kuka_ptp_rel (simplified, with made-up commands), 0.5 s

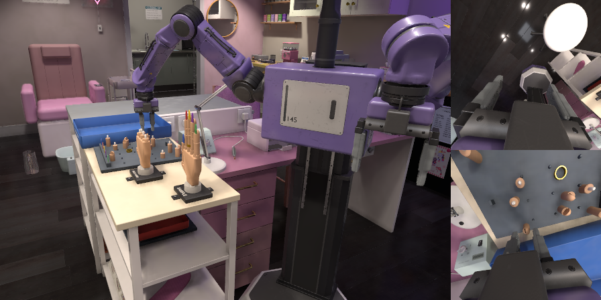R joints 152 32 -81 102 47 -56 -141, 129 -682 74, 0 0 -100, 77 -63 0, 30. L joints 152 36 34 96 -16 -95 60, 504 248 245, 0 0 -100, 0 -100 0, 94. Torso joints 734. Base. Camera 1115 268 475, -81 -47 -35, -51 86 2

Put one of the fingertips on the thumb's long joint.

R: PTP_REL {A1 -1.13, A2 3.93, A3 2.69, A4 -0.13, A5 -0.55, A6 5.71, A7 -1.89}
L: PTP_REL {A1 0.04, A2 0.05, A3 -0.02, A4 0.05, A5 -0.03, A6 0.01, A7 0.00}
